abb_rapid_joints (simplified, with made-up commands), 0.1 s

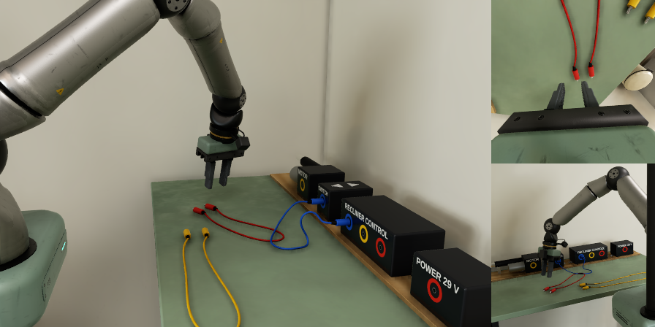R joints -5 46 43 97 -21 44 -63, 464 364 856, -11 24 -97, -91 -42 0, 32. Torso joints 476. Camera 296 -704 1160, 22 95 -23, 98 -22 0
MoveAbsJ [-5.0,46.4,42.6,96.9,-21.2,44.0,-63.2], v10, fine, tool0;
g_MoveTo 32.4;
Set_torso [476.0];

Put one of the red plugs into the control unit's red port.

MoveAbsJ [-5.4,48.2,43.9,96.5,-22.9,45.3,-68.0], v100, fine, tool0;
